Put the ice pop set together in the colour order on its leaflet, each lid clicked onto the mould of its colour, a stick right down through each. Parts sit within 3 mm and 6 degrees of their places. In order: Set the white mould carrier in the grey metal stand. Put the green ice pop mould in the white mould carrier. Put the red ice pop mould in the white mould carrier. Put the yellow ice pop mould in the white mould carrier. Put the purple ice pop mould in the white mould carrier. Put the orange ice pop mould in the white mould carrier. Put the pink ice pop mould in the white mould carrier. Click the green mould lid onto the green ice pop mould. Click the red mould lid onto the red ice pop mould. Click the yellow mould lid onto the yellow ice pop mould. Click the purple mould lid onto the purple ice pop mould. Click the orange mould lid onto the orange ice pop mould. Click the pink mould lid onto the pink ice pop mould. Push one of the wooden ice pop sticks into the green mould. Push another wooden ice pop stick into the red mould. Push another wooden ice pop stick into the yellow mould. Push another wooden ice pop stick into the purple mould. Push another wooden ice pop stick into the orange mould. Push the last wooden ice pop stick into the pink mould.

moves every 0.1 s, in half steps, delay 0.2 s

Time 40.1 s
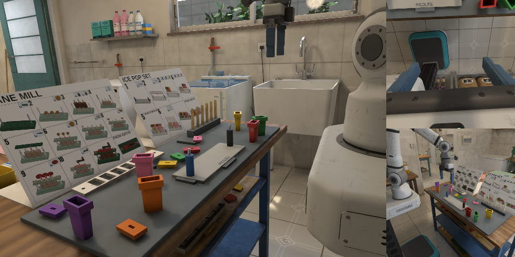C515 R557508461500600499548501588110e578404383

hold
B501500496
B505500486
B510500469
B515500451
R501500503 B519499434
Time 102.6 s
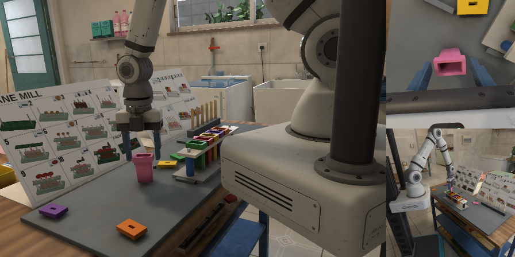C515 R464569430500600500600500494066e504428415

hold
hold
hold
hold
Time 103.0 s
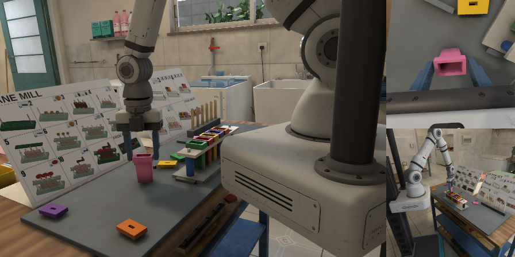C515 R464569430500600500600500494055e504428415

hold
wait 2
R503486499
R502468501
R510444508500504500500
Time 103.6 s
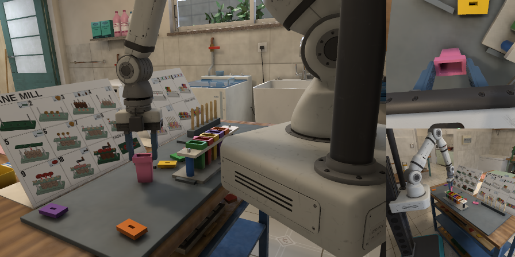C515 R464569430500600500600500494051e504428415

R521428517500510500500
R542426534500514500500
R558434549500516500500
R569448558499516497500
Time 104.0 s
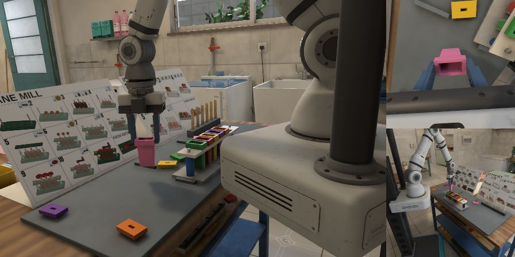C515 R467556433499600500599501490051e513421413

R576460563501516498500
R580470565501516498500
R579476567501516498500
R579482567501514498500
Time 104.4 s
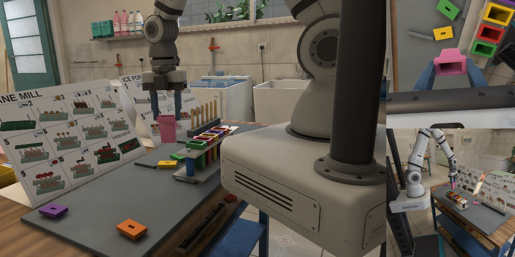C515 R482546445499600499597500478051e528413415

R581486567501514498500
R582490568501516498500
R582494568501516498500
R582500570503516499500
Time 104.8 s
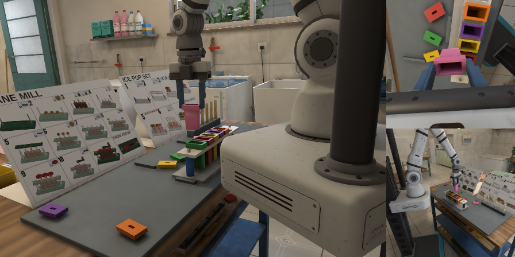C515 R499542460500600499594500467051e539410418

R579504567503516499500
R567510558501516498500
R553514545501514498500
R534516529501512498500
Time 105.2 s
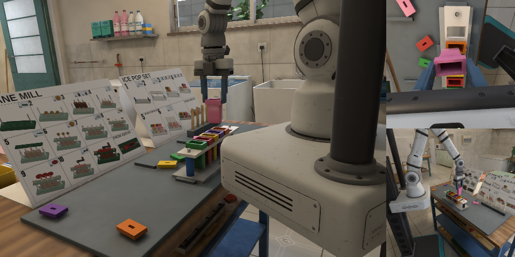C515 R516542474499600499589500455051e546410423

R517514516501508498500
R507510505500504500500
hold
R500500500
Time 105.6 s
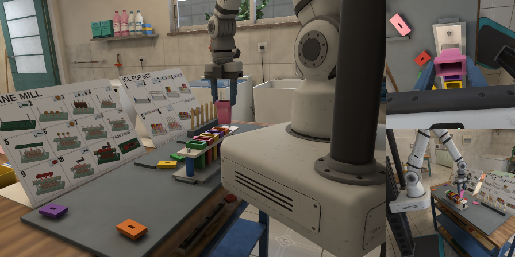C515 R522545479500600499586499449051e547412429

hold
R499502502
R499514502
R497528501503500499500
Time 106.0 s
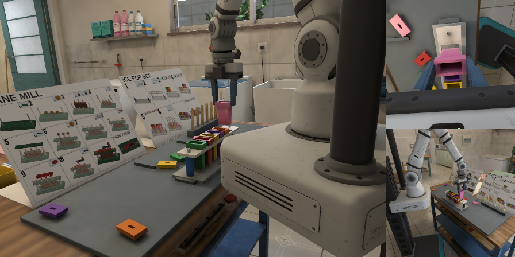C515 R522545479500600499586500448051e547412429

R498544499
R500554500
R502556501
R500552500
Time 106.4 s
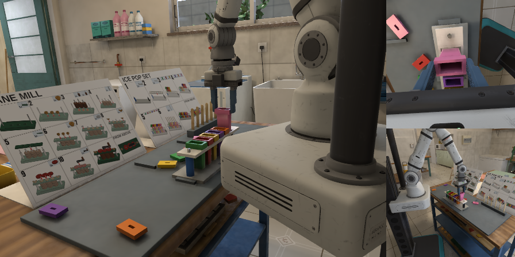C515 R522553480501600500586500448051e545415433

R501542498
R500532500
R500520500
R500512500
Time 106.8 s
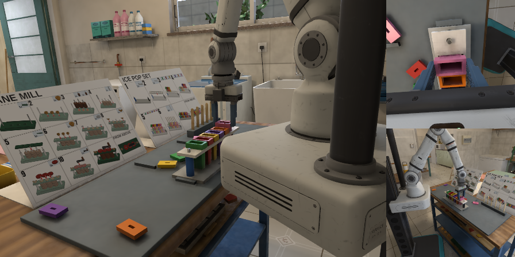C515 R522563480501600500586500448051e541420442

R500506500
hold
hold
hold
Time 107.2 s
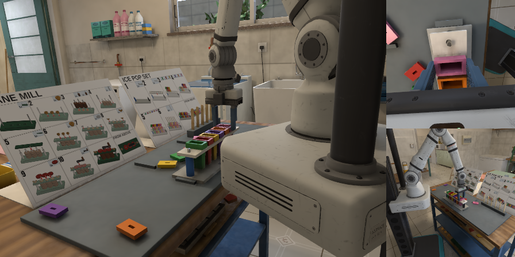C515 R522565480500600500586500448051e540422444

R500500500500500500515
hold
hold
hold
hold
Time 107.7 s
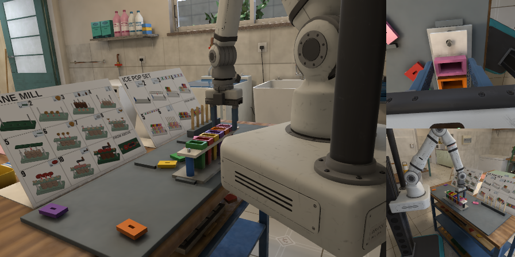C515 R522565480500600500586500448064e540422444

hold
R500486500500502500500
R494472498500504500500
R472460489500510500503
R447458481500516500500
